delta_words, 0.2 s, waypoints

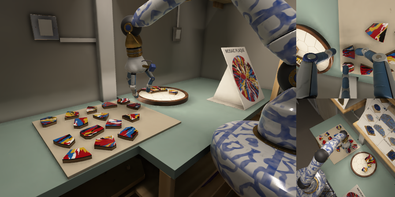R -35 202 697, 10 98 15, -96 13 -24, 56, tips 0 -36 147, 31 18 146, -31 18 146. Base. Camera 294, 0 32 95, 100 -1 0

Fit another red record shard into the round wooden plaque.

R left 10 down 11 near 55 tipnear 4 cw 16 tipleft 5 open 1t500500500i500500500m500500500 B500500500
